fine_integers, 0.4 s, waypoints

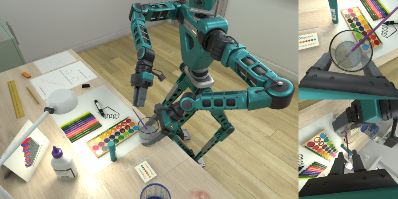R 444 314 152, 35 71 -60, -37 70 61, 26. L 414 391 52, 67 -9 -74, -14 -99 0, 81. Camera 573 927 751, -20 -71 -68, -96 27 0
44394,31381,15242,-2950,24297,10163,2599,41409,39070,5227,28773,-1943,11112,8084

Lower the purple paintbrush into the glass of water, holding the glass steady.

43609,27074,18695,-2959,24295,10157,4000,41755,39923,7110,28871,-1760,11062,6700
